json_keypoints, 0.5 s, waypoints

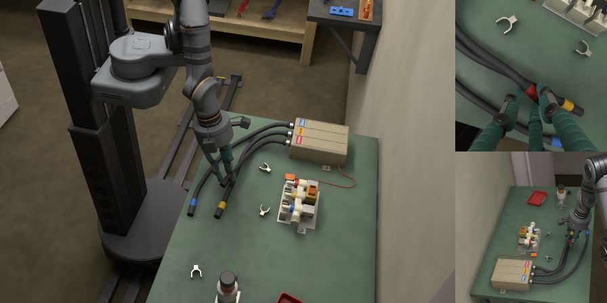R 409 -218 50, 25 -6 -97, 89 -37 25, 28. Camera 599 -1027 1035, -16 66 -73, 97 24 2
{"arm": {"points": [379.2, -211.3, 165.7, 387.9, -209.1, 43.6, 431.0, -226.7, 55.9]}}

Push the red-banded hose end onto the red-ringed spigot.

{"arm": {"points": [403.3, -213.3, 171.7, 413.6, -214.7, 50.7, 450.9, -214.9, 60.0]}}
